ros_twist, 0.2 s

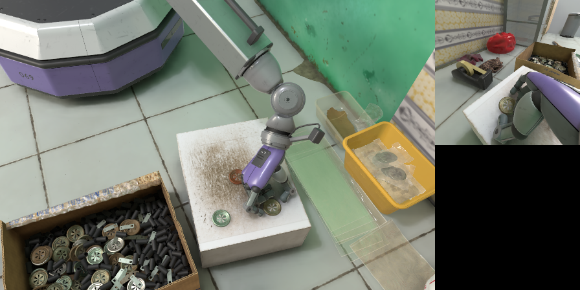R 745 -443 112, 45 -31 -84, -57 -82 0, 25, tips 17 18 106, 16 79 105, 7 36 87, -9 32 78, -18 32 70. Camera 756 -793 816, -21 54 -82, 93 36 0

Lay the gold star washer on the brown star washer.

twist: {linear: {x: 0.000, y: 0.000, z: 0.000}, angular: {x: 0.00, y: 0.00, z: 0.00}}
gripper: {position: 0.019}
thumb: {thumb_x: 0.000, thumb_y: 0.014, thumb_z: -0.005}
index: {index_x: 0.000, index_y: -0.015, index_z: 0.000}
middle: {middle_x: 0.000, middle_y: 0.000, middle_z: 0.000}
ring: {ring_x: 0.000, ring_y: 0.000, ring_z: 0.000}
little: {little_x: 0.000, little_y: 0.000, little_z: 0.000}
